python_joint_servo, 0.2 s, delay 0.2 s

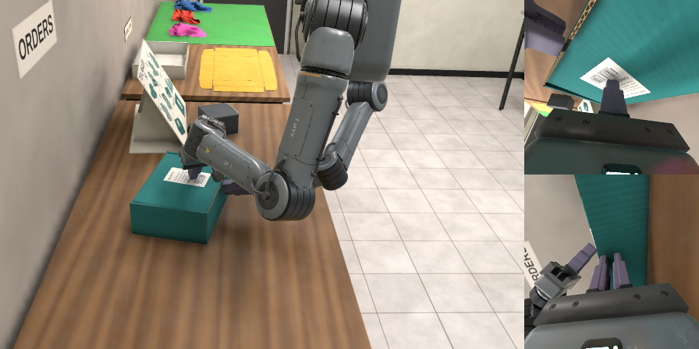R joints -26 2 -60 83 66 14 -79, 268 -16 78, 96 -7 -26, -26 2 -97, 12. L joints 7 22 -44 107 -44 -53 37, 367 -21 109, 29 -46 -84, 86 52 1, 0. Torso joints 548. Base. Camera 79 1286 863, 7 -87 -49, -99 -10 5
right.servo_j([-0.450, 0.034, -1.046, 1.441, 1.146, 0.240, -1.387])
right.gripper.move(0.012)
left.servo_j([0.124, 0.384, -0.770, 1.876, -0.759, -0.927, 0.644])
left.gripper.move(0.000)
torso.move(0.548)
base.move(0.000, 0.000, 0.000)

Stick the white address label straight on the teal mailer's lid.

right.servo_j([-0.447, 0.035, -1.045, 1.443, 1.145, 0.237, -1.389])
left.servo_j([0.057, 0.420, -0.798, 1.959, -0.728, -0.965, 0.648])
